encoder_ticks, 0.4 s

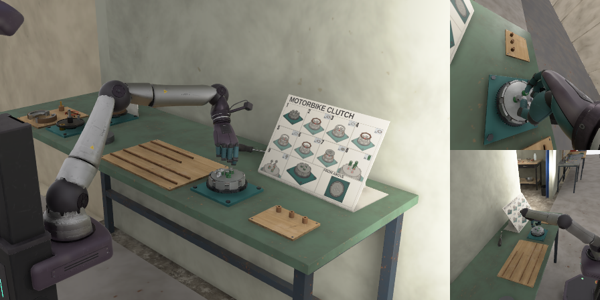R joints -21 49 -49 60 -2 91 102, 591 -127 85, 0 0 -100, -50 -87 0, 8, tips 17 30 106, 18 63 108, 7 44 74, -10 40 66, -22 39 59. Torso joints 540. Base. Camera -635 -1314 787, 66 66 -36, 70 -71 0
1809,2604,1496,2731,2030,3089,3206,8,17,30,106,18,63,108,7,44,74,-10,40,66,-22,39,59,540,0,0,2048

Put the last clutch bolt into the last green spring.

1804,2594,1505,2751,2011,3098,3150,9,18,30,106,18,65,108,6,44,74,-10,40,65,-21,39,59,540,0,0,2048
